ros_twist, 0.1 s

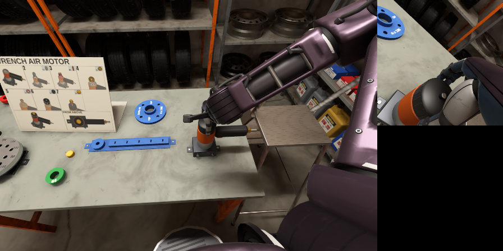R 424 -170 171, -1 0 -100, 97 -24 -1, 62, tips 14 2 105, 20 77 105, 5 76 105, -9 36 47, -19 35 43. Base. Camera 123 -23 583, 59 -17 -79, -28 -96 0

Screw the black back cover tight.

twist: {linear: {x: -0.006, y: 0.000, z: 0.002}, angular: {x: 0.00, y: 0.03, z: 1.82}}
gripper: {position: 0.062}
thumb: {thumb_x: 0.000, thumb_y: 0.000, thumb_z: 0.000}
index: {index_x: 0.000, index_y: 0.000, index_z: 0.000}
middle: {middle_x: 0.000, middle_y: 0.000, middle_z: 0.000}
ring: {ring_x: 0.000, ring_y: -0.005, ring_z: 0.016}
little: {little_x: 0.004, little_y: -0.001, little_z: 0.010}
cmd_vel: {linear: {x: 0.000, y: 0.000}, angular: {z: 0.00}}
